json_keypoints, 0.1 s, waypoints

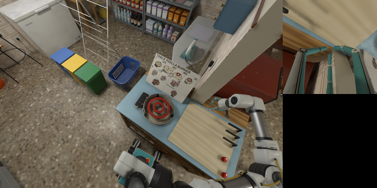R 678 -319 925, 23 9 -97, 8 99 11, 26, tips 0 -19 200, 17 10 199, -17 10 200. Base. Camera 107 21 1799, 42 23 -88, 47 -88 -1
{"arm": {"points": [650.4, -329.8, 1041.2, 676.5, -341.6, 922.4, 680.1, -295.9, 927.7], "thumb": [0.0, -18.9, 199.7], "index": [17.1, 9.9, 199.2], "middle": [-17.1, 10.1, 199.6]}, "base": [0.0, 0.0, 0.000]}

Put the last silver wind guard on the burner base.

{"arm": {"points": [684.8, -346.7, 1036.6, 706.4, -356.2, 916.8, 725.1, -315.2, 925.7], "index": [17.0, 9.9, 199.2], "middle": [-17.0, 10.1, 199.6]}, "base": [0.1, -0.4, 0.000]}
